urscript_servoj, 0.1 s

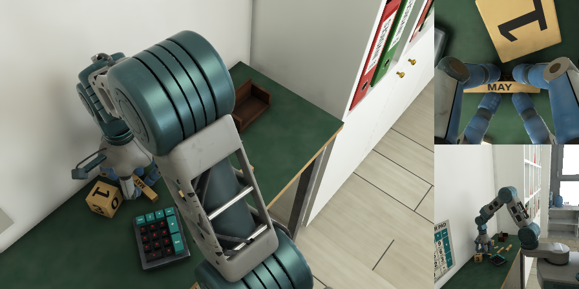R joints -4 18 23 114 0 43 37, 569 -80 22, 0 0 -100, 62 -79 0, 27, tips 0 -23 158, 23 0 158, 0 23 158, -23 0 158. Torso joints 489. Camera 145 165 765, 37 -45 -81, -79 -61 -3
servoj([-0.0633, 0.3204, 0.3970, 1.9950, 0.0006, 0.7515, 0.6472])
rq_move(212)
set_thumb([0.000, -0.023, 0.158])
set_index([0.023, 0.000, 0.158])
set_middle([0.000, 0.023, 0.158])
set_ring([-0.023, 0.000, 0.158])
set_torso([0.489])

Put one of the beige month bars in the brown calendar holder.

servoj([-0.0633, 0.3203, 0.3817, 1.9922, 0.0006, 0.7696, 0.6471])
rq_move(240)
set_thumb([0.000, -0.016, 0.154])
set_index([0.010, 0.000, 0.152])
set_middle([0.000, 0.010, 0.152])
set_ring([-0.010, 0.000, 0.151])
